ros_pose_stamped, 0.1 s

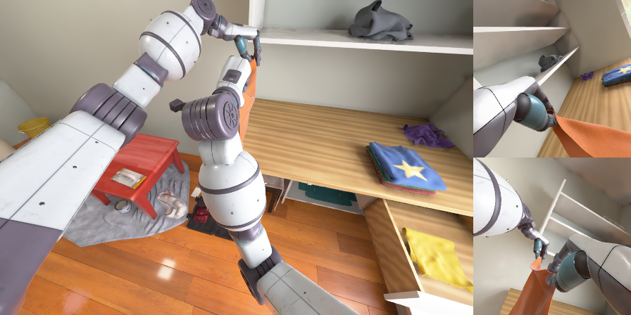R 729 -7 1148, 78 -16 -60, 54 -32 78, 0, tips 21 49 153, 31 62 155, 6 60 154. L 976 -75 1151, 14 -40 -91, -31 85 -42, 0, tips 24 -51 154, 24 -69 156, 6 -55 152. Base. Head 0 46. Camera 228 0 1352, 69 0 -72, 0 -100 0
right_pose: {position: {x: 0.7287, y: -0.0069, z: 1.1483}, orientation: {x: 0.750, y: 0.489, z: 0.315, w: 0.313}}
right_gripper: {position: 0.0000}
right_thumb: {thumb_x: 0.0206, thumb_y: 0.0488, thumb_z: 0.1532}
right_index: {index_x: 0.0307, index_y: 0.0616, index_z: 0.1546}
right_middle: {middle_x: 0.0063, middle_y: 0.0598, middle_z: 0.1542}
left_pose: {position: {x: 0.9761, y: -0.0752, z: 1.1513}, orientation: {x: -0.168, y: 0.962, z: -0.214, w: 0.037}}
left_gripper: {position: 0.0000}
left_thumb: {thumb_x: 0.0243, thumb_y: -0.0505, thumb_z: 0.1542}
left_index: {index_x: 0.0245, index_y: -0.0686, index_z: 0.1556}
left_middle: {middle_x: 0.0057, middle_y: -0.0553, middle_z: 0.1521}
base: {forward: 0.0000, left: 0.0000, turn_left: 0.000}
head: {pan: 0.000, tilt: 0.804}

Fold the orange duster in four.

right_thumb: {thumb_x: 0.0249, thumb_y: 0.0787, thumb_z: 0.1401}
right_index: {index_x: 0.0279, index_y: 0.0404, index_z: 0.1452}
right_middle: {middle_x: 0.0069, middle_y: 0.0511, middle_z: 0.1495}
left_thumb: {thumb_x: 0.0246, thumb_y: -0.0831, thumb_z: 0.1398}
left_index: {index_x: 0.0290, index_y: -0.0440, index_z: 0.1455}
left_middle: {middle_x: 0.0068, middle_y: -0.0507, middle_z: 0.1487}
base: {forward: 0.0001, left: 0.0002, turn_left: 0.000}
head: {pan: 0.001, tilt: 0.804}
